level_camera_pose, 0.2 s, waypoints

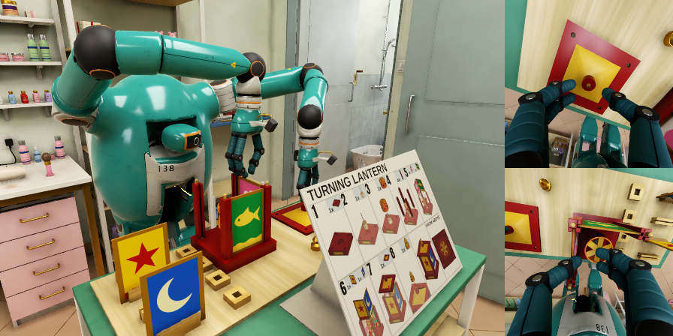R -16 235 732, -5 100 -4, -64 -6 -77, 20, tips 0 -19 146, 12 18 146, -12 18 147. L 163 366 896, 0 100 0, -48 0 -88, 38, tips 0 28 145, 12 -27 147, -12 -27 146. Base. Camera 459, 0 30 95, 100 1 0
R496559433495600496436494423020t500500500i500500500m500500500 L541592474500600500452500412038t500500500i500500500m500500500 B500500500

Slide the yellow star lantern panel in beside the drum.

R486554424497600496460495408020m500500499
